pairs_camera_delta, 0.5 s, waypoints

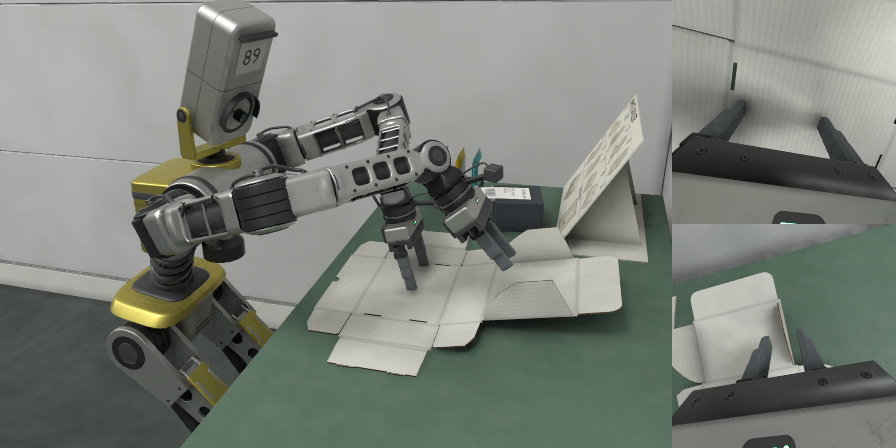R 286 55 1164, 64 76 8, -33 38 -86, 36. L 166 98 1414, 29 91 29, -33 38 -87, 100. Base. Camera 661, -4 -92 -39

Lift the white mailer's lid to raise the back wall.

R: position x=-28 y=-32 z=-5 rotation rx=-0.1 ry=+0.2 rz=+0.3 | L: position x=-1 y=+10 z=+5 rotation rx=+0.5 ry=+0.3 rz=+0.9 grip=+1 | base forward=+0 left=+0 turn_left=+0.0
